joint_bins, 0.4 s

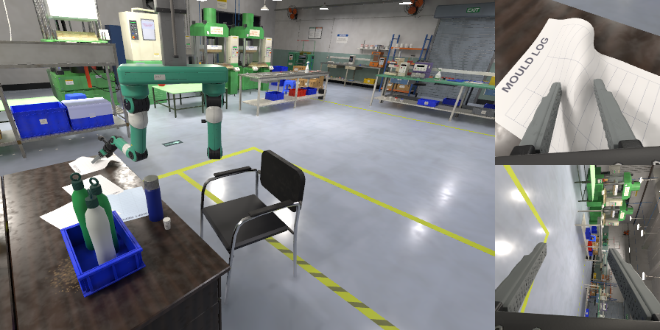R joints 16 -13 141 1 -51 97, 394 -307 941, 94 -25 -22, 17 -19 97, 80. L joints 31 7 95 156 57 31, 366 511 737, 42 64 -64, 83 -55 0, 42. Torso joints 180. Base. Camera -1415 154 1474, 84 -34 -43, -36 -93 4

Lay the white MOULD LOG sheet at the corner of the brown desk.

128 128 128 128 128 128 255 128 128 115 124 116 135 133 128 128 128 128
